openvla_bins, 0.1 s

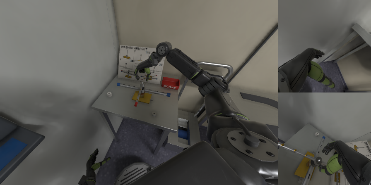R 23 -93 617, 1 71 71, -94 -24 25, 44, tips 15 17 124, 24 76 125, 7 77 125, -10 41 66, -22 39 60. L -244 414 616, 48 -27 84, 88 14 -46, 96, tips 15 12 123, 21 -106 124, 4 -106 125, -13 -107 122, -28 -104 102. Base. Head -24 45. Camera 1415, 0 -70 -71

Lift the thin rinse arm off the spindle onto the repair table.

128 132 133 128 128 128 118 128 128 128 128 128 128 128 128 128 128 128 128 128 128 128 128 128 128 128 128 128 255 128 128 128 128 128 128 128 128 128 128 128 128 128 128 128 128 128 128 128 128
